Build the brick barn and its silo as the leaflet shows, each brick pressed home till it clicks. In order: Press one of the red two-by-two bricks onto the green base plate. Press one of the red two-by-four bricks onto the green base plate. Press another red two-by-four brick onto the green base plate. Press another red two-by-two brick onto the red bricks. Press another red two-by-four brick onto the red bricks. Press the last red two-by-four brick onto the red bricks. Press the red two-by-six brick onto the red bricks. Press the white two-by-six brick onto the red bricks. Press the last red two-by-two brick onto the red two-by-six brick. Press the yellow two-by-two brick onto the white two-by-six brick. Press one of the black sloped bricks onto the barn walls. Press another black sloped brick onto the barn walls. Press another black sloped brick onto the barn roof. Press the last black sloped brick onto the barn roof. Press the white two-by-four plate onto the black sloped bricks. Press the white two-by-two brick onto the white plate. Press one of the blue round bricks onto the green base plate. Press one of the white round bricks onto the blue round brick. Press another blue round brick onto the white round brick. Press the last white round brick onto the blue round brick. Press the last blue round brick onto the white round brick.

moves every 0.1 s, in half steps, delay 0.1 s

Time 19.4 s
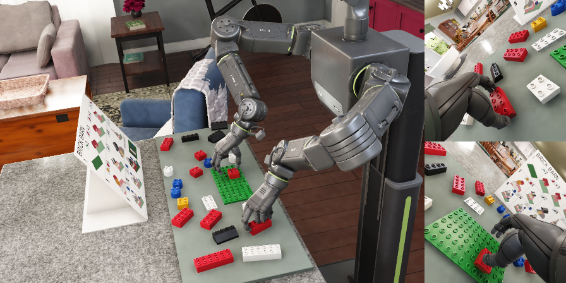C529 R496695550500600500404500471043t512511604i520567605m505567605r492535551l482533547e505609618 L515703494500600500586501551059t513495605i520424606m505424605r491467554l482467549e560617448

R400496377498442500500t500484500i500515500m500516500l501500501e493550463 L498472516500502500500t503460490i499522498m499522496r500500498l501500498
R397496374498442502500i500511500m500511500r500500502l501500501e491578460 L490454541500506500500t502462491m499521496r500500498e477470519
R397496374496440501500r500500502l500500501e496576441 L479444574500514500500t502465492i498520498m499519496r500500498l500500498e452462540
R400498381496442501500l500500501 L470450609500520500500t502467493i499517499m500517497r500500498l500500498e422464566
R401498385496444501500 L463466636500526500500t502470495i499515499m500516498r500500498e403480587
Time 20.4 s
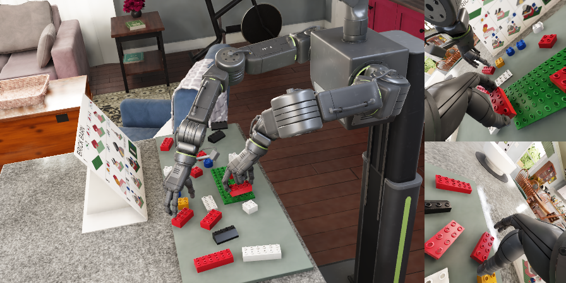C529 R462694509501600501441501419077t512494604i520584606m505584605r492534555l482533550e507627593 L504694529500600499595500531059t513495605i520424605m505424605r492466548l482466544e538610470

R500500500498498502500 L473500607500522500500
L484506570r500499499
L491518537t501480498m500510499
L497526518502504502500t501477498i499510500m499511499
L499526510t501476498i499511500
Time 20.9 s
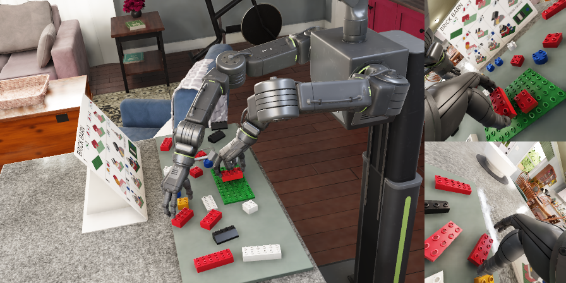C529 R462695509500600500442500418077t512494604i520584606m505584605r492534556l482533550e508630592 L500696546500600499598500520059t513496604i520425605m505425605r492464547l482465543e529611487

L501522508
L501514508e496522501
Le498520498
hold
Lt501476497i499512500m500512498
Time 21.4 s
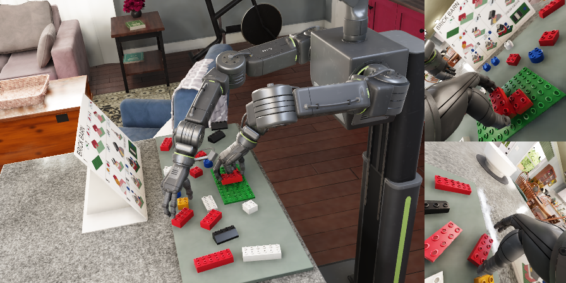C529 R462695509500600500442500418077t512494604i520584606m505584605r492534556l482533550e508630592 L499699547500600500598500519058t513495605i520425605m505425605r492464547l482465543e528614488

L502500500
hold
Lm500512499
hold
Lt501477498i500511500m500511499
Lt500479498
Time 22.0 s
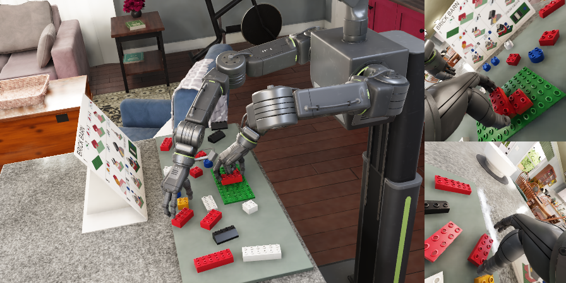C529 R462695509500600500442500418077t512494604i520584606m505584605r492534556l482533550e508630592 L499699547499600500598501519058t513495605i519425605m505425605r492464547l482465543e529615488

L501502504i500510500m500511499
L501504508
L501506508500500498500t501479498i499510500
hold
L504502503500498500500
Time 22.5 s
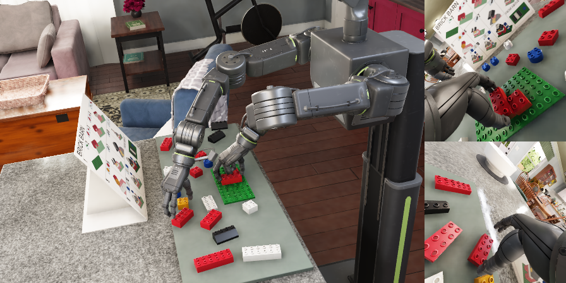C529 R462695509500600500442500418077t512494604i520584606m505584605r492534556l482533550e508630592 L499700548500600500598500519059t513495605i520425605m505424605r492464547l482465543e528616488

L504502503500496500500
L502500502500500500500
L498500502500504500500
L498500502500502500500
L502500500500498500500
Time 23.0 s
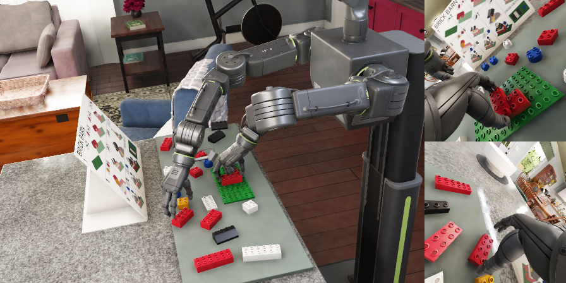C529 R462695509500600500442500418077t512494604i520584606m505584605r492534556l482533550e508630592 L499700548500600500598500520059t513495605i520424605m505424605r492464547l482465543e528617489

L504502501
L504504501500500500500t501475497i499513500m500513498
L502510500t502465493i499518499m500518497
L502518500t503463492i499519499m500519497
L502524498t503462491i499520498m500520496
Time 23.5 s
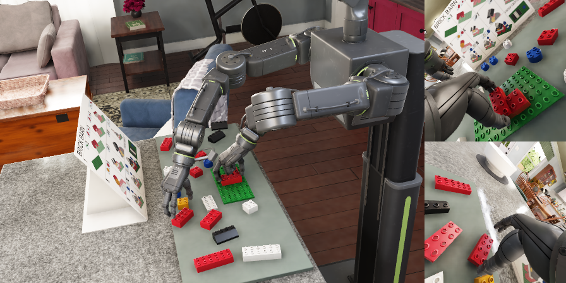C529 R462695509500600500442500418077t512494604i520584606m505584605r492534556l482533550e508630592 L499700548500600500598500519058t513495605i520425605m505425605r492464547l482465543e528617489

L502528498t503463492
Lt502465493i499519499m499519497
Lt502467494i499516500m499517498
Lt501469495i499514499m500515498
Lt501472496i499513500m500514499
Lm500513499
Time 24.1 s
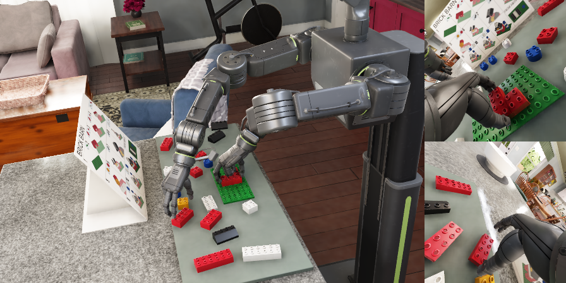C529 R462695509500600500442500418077t512494604i520584606m505584605r492534556l482533550e508630592 L499702548500600500598500519058t513496604i520425605m505425605r492464547l482465543e528618488

Lt501474497i499512500
Lm500512499
L502522498
L502524498
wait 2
L502512498
L502502498t501479498i500510500m500510499e499498504
L502498498t500493500i500503500m500503500e500492502
Re500508500 L504494499t500501500i500499500m500499500
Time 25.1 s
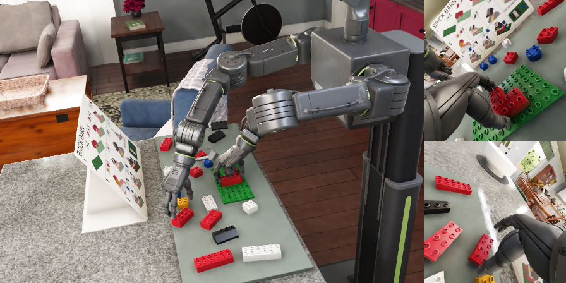C529 R462695509500600500442500418077t512494604i520584606m505584605r492534556l482533550e508630592 L499702548500600500598500519059t513496604i520425605m506425604r492464547l482465543e528618488

L504494499i500498500
L504490499t500501500i500498500m500498500
L503472496t500502500i500498500m500498500
L500456486t500506500i500495500m500495500r500500501l500500501
L494456457t500507500i500494500m500494500r500502503l501502502
